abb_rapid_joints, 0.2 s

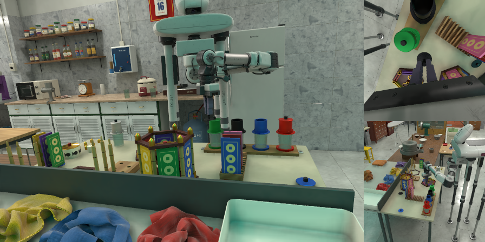R joints -75 94 77 139 77 95 -2, 548 26 199, 0 0 -100, 90 45 0, 11. Torso joints 646. Base. Camera 1581 -62 416, -97 -3 -24, -1 100 -8
MoveAbsJ [-75.0,94.1,76.9,139.1,77.4,95.1,-1.7], vmax, fine, tool0;
g_MoveTo 10.9;
Set_torso [646.3];
Set_base [0.0,0.0,0.0];

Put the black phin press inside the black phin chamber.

MoveAbsJ [-85.0,93.3,75.5,139.4,76.9,96.9,7.9], vmax, fine, tool0;
g_MoveTo 8.0;
